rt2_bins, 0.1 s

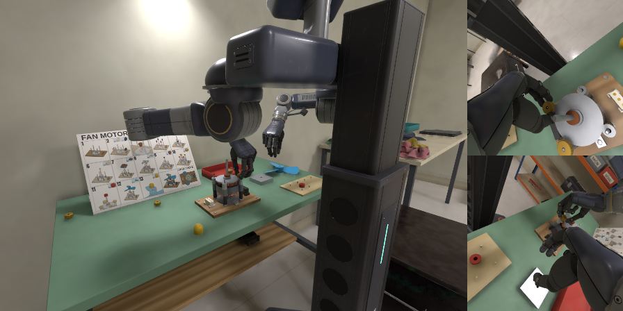R 319 -194 151, 0 0 -100, -34 94 0, 40, tips 15 19 124, 24 74 125, 6 74 125, -10 41 66, -21 39 59. L 281 31 116, 11 -6 -99, 99 1 11, 17, tips 16 -29 124, 24 -61 125, 5 -61 125, -10 -42 56, -22 -42 51. Base. Camera -312 503 388, 78 -58 -26, -60 -80 -2

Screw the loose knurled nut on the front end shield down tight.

0 128 128 128 128 128 128 150 128 128 128 128 128 128 128 128 128 128 128 128 128 128 128 128 128 130 128 128 172 200 128 129 128 128 127 128 128 127 128 128 128 128 128 128 128 128 128 128
